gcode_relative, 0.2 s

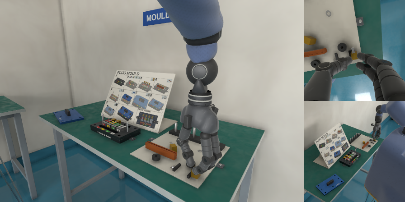R 716 -544 834, 0 0 -100, 7 -100 0, 11, tips 0 -18 177, 15 17 178, -15 16 178. Base. Camera 378 -854 1136, 51 82 -26, 85 -53 -1

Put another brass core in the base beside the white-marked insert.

G91 G1 X-0.8 Y-0.3 Z-2.8 A0.0 B0.0 C0.0 S10.9
